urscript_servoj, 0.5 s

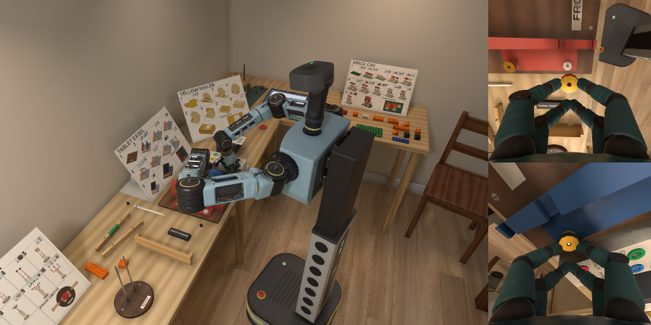R joints 82 11 -109 74 84 -83 78, 474 -77 51, -6 -26 -96, 98 -22 0, 17, tips 18 -17 130, 19 17 130, -19 4 130, -19 -5 130. L joints 101 62 -115 121 87 -74 74, 399 228 141, 0 0 -100, -97 -26 1, 19, tips 19 17 130, 19 -18 130, -19 -3 131, -19 6 131. Torso joints 719. Base. Camera -347 1004 1212, 44 -63 -64, -81 -58 1
servoj([1.4319, 0.1924, -1.9076, 1.2959, 1.4727, -1.4448, 1.3681]) # right
rq_move(216) # right
set_thumb([0.018, -0.017, 0.130]) # right
set_index([0.019, 0.017, 0.130]) # right
set_middle([-0.019, 0.004, 0.130]) # right
set_ring([-0.019, -0.005, 0.130]) # right
servoj([1.7641, 1.0767, -2.0014, 2.1177, 1.5172, -1.3003, 1.2884]) # left
rq_move(211) # left
set_thumb([0.019, 0.017, 0.130]) # left
set_index([0.019, -0.018, 0.130]) # left
set_middle([-0.019, -0.003, 0.131]) # left
set_ring([-0.019, 0.006, 0.131]) # left
set_torso([0.719])
set_base([0.000, 0.000, 0.0000])

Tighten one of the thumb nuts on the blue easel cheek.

servoj([1.4319, 0.1849, -1.9067, 1.2898, 1.4709, -1.4466, 1.3625]) # right
rq_move(255) # right
set_thumb([0.018, -0.008, 0.126]) # right
set_index([0.019, 0.003, 0.124]) # right
set_middle([-0.019, -0.006, 0.124]) # right
set_ring([-0.019, 0.005, 0.124]) # right
servoj([1.7633, 1.0781, -2.0016, 2.1145, 1.5183, -1.2989, 1.2838]) # left
rq_move(245) # left
set_thumb([0.020, -0.011, 0.115]) # left
set_index([0.016, 0.022, 0.104]) # left
set_middle([-0.019, 0.036, 0.095]) # left
set_ring([-0.019, -0.033, 0.097]) # left
set_base([0.000, 0.000, -0.0003])
